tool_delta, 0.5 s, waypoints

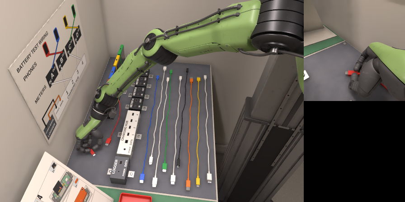R -226 821 512, 15 91 -38, -93 0 -37, 0, tips 18 36 106, 18 58 107, 7 43 75, -10 40 66. Base. Camera 824, 0 73 69, 100 0 0

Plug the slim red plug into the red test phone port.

R501502501499500502502t500498500i499504501m500500500r500500500 B500500500
